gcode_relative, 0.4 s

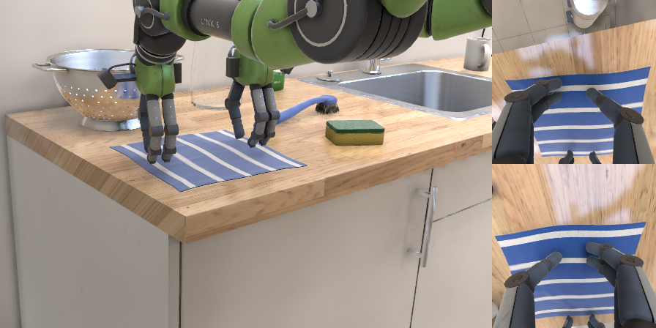R 703 -4 31, -1 0 -100, -100 9 1, 36, tips 0 -27 146, 12 26 147, -12 26 147. L 719 176 31, -1 0 -100, 96 -28 -1, 36, tips 0 27 146, 12 -26 147, -12 -26 147. Camera -99 698 332, 71 -62 -32, -65 -76 4

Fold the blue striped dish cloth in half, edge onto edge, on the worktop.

T1 G91 G1 X1.5 Y-3.7 Z-8.3 A0.0 B0.0 C0.0 S36.4
T2 G91 G1 X1.1 Y-3.0 Z-8.4 A0.0 B0.0 C0.0 S35.7
